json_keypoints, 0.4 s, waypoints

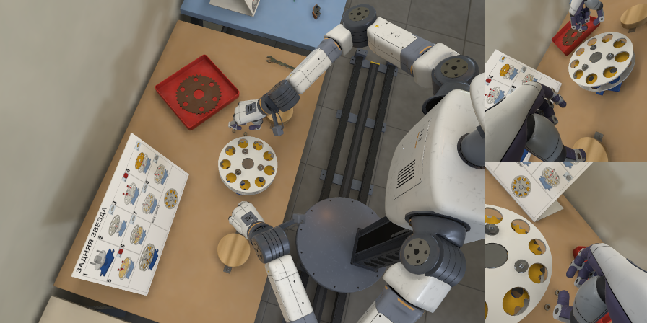R 560 -114 129, 0 0 -100, 95 30 0, 11, tips 17 28 106, 17 66 108, 6 43 74, -10 40 66, -21 39 60. L 459 197 196, 0 1 -100, -76 66 1, 49, tips 15 -3 124, 15 -91 125, 6 -44 74, -10 -40 66, -22 -39 60. Base. Camera 449 434 1321, 7 -34 -94, -96 -29 4
{"right": {"points": [559.6, -113.8, 249.0, 544.6, -118.7, 129.0, 574.6, -109.1, 129.0], "thumb": [17.2, 28.2, 106.1], "index": [17.3, 66.0, 108.1], "middle": [6.5, 43.3, 73.9], "ring": [-9.6, 40.2, 66.0], "little": [-21.5, 38.9, 59.7]}, "left": {"points": [459.5, 196.3, 315.7, 433.1, 219.6, 196.0, 485.2, 174.3, 195.5], "thumb": [15.4, -3.2, 124.4], "index": [15.5, -90.7, 125.5], "middle": [6.3, -43.7, 74.4], "ring": [-9.8, -40.3, 65.9], "little": [-21.5, -39.0, 59.6]}, "base": [0.0, 0.0, 0.000]}

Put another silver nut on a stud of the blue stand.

{"right": {"points": [565.8, -154.5, 176.3, 550.9, -159.1, 56.3, 581.0, -150.2, 56.3], "thumb": [17.1, 28.1, 106.2], "index": [16.9, 66.0, 108.0], "middle": [6.2, 43.3, 73.3], "ring": [-9.6, 40.2, 65.7], "little": [-21.0, 39.7, 59.2]}, "left": {"points": [459.9, 195.9, 315.8, 433.5, 219.3, 196.0, 485.5, 174.2, 195.5], "thumb": [15.4, -3.3, 124.5], "index": [15.4, -91.0, 125.5], "middle": [6.3, -44.0, 73.8], "ring": [-9.9, -40.2, 65.9], "little": [-21.5, -39.1, 59.7]}, "base": [0.0, -0.1, 0.000]}
